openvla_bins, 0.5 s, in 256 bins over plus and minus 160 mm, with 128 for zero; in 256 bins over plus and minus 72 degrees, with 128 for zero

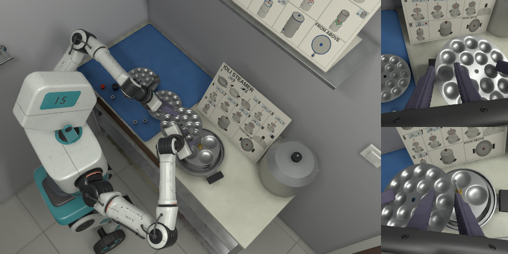R 1 42 1450, 32 -10 94, 46 89 -6, 39. L -77 -72 1507, 58 30 76, 52 59 -62, 39. Base. Camera 2394, 6 -46 -88

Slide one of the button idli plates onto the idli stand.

118 195 98 127 127 127 76 117 196 98 128 127 127 75 128 128 128
